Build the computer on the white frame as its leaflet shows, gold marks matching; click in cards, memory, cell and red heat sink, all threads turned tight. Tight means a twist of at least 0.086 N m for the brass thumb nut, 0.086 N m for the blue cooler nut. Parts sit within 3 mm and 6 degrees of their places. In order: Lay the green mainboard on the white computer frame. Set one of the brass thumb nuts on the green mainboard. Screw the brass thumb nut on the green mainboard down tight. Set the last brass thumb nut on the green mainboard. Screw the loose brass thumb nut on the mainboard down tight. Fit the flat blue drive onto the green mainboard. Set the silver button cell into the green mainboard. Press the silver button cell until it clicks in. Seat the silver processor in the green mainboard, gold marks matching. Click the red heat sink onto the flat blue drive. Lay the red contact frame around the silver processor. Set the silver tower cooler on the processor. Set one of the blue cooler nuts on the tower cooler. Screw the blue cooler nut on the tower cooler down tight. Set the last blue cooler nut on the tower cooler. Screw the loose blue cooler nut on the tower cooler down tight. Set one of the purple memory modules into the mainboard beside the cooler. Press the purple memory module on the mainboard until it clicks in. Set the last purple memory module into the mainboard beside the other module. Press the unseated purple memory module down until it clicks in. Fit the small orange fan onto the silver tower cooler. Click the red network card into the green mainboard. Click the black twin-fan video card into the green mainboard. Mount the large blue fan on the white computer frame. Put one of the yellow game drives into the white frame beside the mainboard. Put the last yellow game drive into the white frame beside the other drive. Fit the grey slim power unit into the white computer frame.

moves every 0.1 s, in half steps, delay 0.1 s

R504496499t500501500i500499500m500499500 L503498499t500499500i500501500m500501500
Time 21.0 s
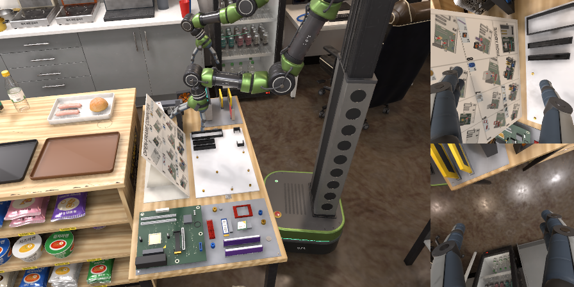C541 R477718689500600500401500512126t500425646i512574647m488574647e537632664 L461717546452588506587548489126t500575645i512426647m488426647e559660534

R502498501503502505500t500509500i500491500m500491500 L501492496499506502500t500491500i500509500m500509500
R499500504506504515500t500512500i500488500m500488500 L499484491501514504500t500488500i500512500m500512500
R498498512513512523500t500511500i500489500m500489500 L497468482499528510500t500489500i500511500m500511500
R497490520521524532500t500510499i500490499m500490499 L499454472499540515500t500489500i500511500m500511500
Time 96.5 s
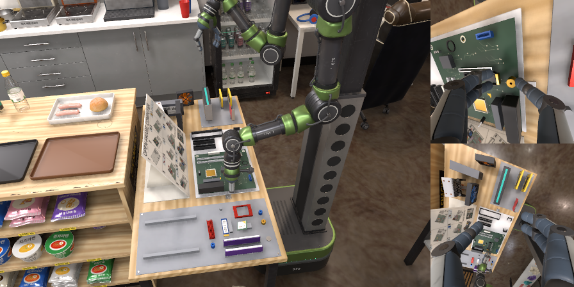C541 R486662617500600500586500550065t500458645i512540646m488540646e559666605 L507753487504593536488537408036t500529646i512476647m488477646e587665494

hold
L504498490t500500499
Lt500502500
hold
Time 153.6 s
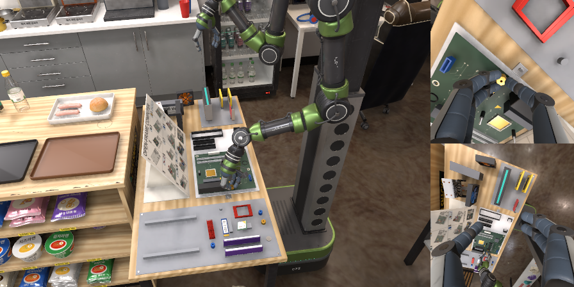C541 R485662618500600500586500550065t500458645i512540646m488540646e559666605 L507756484503600502427504432006t500513644i512490645m488491646e597664492

Lt500501500i500499500m500499500
L503496499502500501500t500502500i500498500m500498500
L503488499500494500500t500503500i500497500m500497500
L503478499500484500500t500504500i500495500m500495500
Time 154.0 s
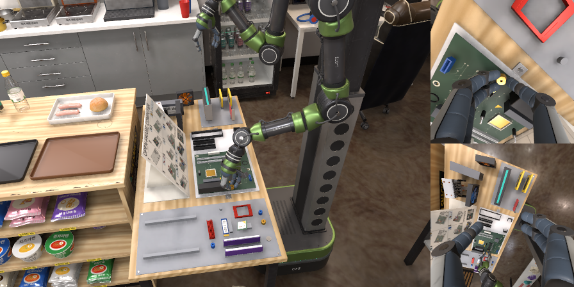C541 R485662618500600500586500550065t500458645i512540646m488540646e559666605 L507755484502600503426503433010t500515644i512488646m488489646e598664492

L503474499503466499500t500507500i500493500m500490499
L504476498507446497500t500504501i500494501m500492500
L501484498511434493500
L502492497517432492500t500501501i500497501
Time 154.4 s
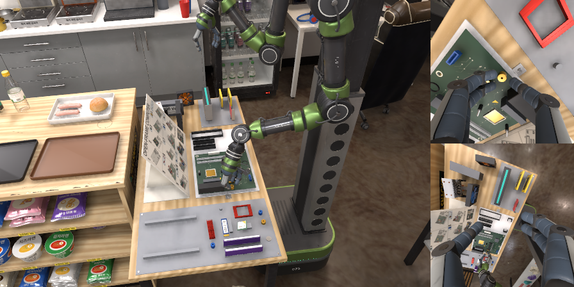C541 R485662618500600500586500550065t500458645i512540646m488540646e559666605 L508752484502600505438505422023t500521645i512482646m488481646e598664492

L502498497520436491500
L502500497519444493500i500499500
L501498498514458492500
L501498498510470495500
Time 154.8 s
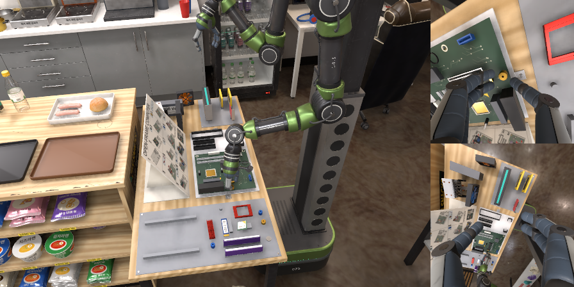C541 R485662618500600500586500550065t500458645i512540646m488540646e559666605 L508751484503599516472516405026t500522646i512479647m488479646e593665493

hold
L503500499503492499500
hold
hold
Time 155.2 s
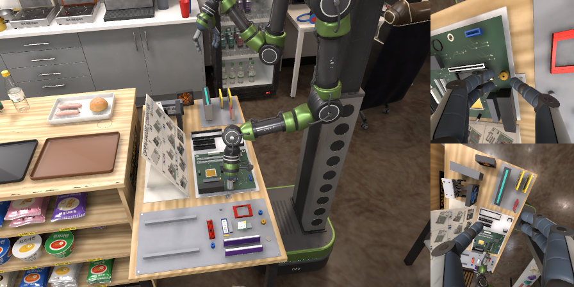C541 R485662618500600500586500550065t500458645i512540646m488540646e559666605 L508751484503598521485521403026t500522646i512479647m488479646e591665493

hold
Lt500522500i500491500m500491500
Lt500538501
Lt500530502
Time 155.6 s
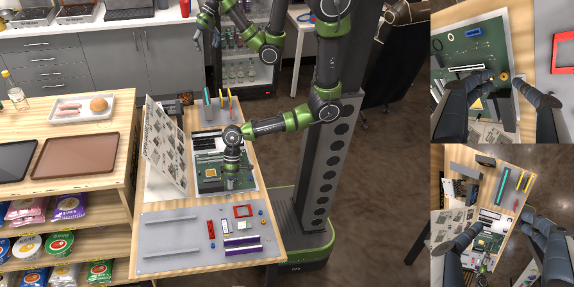C541 R485662618500600500586500550065t500458645i512540646m488540646e559666605 L508751484502598521485521403040t500533646i512476647m488476646e591665493

Lt500519501
Lt500514500
Lt500514499
Lt500514498
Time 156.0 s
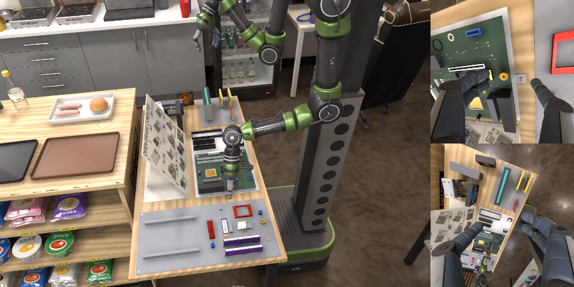C541 R485662618500600500586500550065t500458645i512540646m488540646e559666605 L508751484502598521485521403075t500563648i512471647m488471646e591665493

Lt500510498
hold
hold
hold
L503492507506494499500
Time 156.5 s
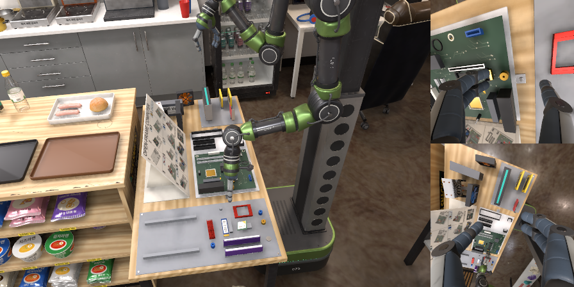C541 R485662618500600500586500550065t500458645i512540646m488540646e559666605 L508751484502598521485521403088t500575646i512470647m488471646e591665493

L505486515513486498500
L509476524521478496500
L509474531525474497500
L509484536523478497500
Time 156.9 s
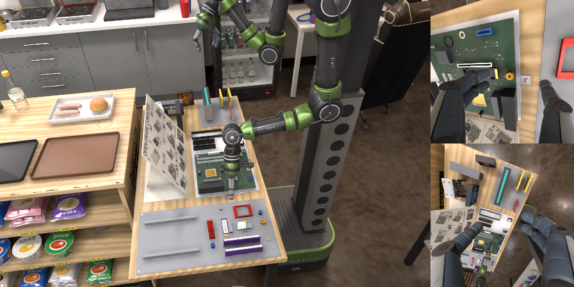C541 R485662618500600500586500550065t500458645i512540646m488540646e559666605 L508749487501596528494528404088t500575645i512470647m488471646e591665494

L503498537517484499500
L502510532
L499514525
hold
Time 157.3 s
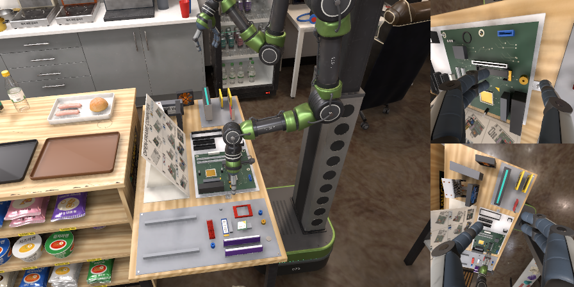C541 R485662618500600500586500550065t500458645i512540646m488540646e559666605 L509748493499593537502537407088t500575645i512470647m488471646e591665494

L500504507
hold
hold
L503500499
hold
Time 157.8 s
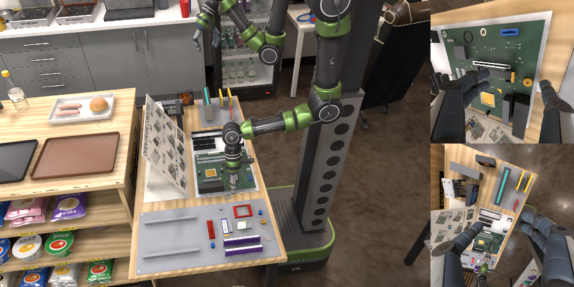C541 R485662618500600500586500550065t500458645i512540646m488540646e559666605 L508749494499593537502537407088t500575645i512470647m488471646e591665493

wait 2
L516498519
L526498537
L518500539
L496498526
